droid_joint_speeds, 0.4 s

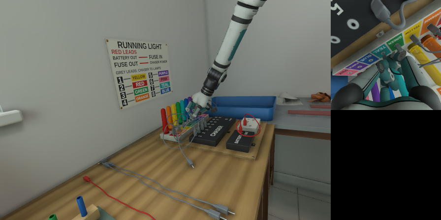R joints 27 47 98 71 20 -97, 687 -223 60, 54 9 -84, 83 7 55, 23, tips 0 30 94, 12 0 142, 10 -6 121, 7 -15 111, -11 1 142. Torso joints 659. Base. Camera 308 489 319, 59 -77 -24, -80 -58 -13

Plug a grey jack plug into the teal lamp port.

[0.00, 0.03, -0.01, 0.05, -0.01, -0.06, 0.85, 0.000, 0.000, 0.000, 0.000, 0.000, 0.000, 0.000, 0.000, 0.000, 0.000, 0.000, 0.000, 0.000, 0.000, 0.000, 0.000, 0.000, 0.000, 0.000]
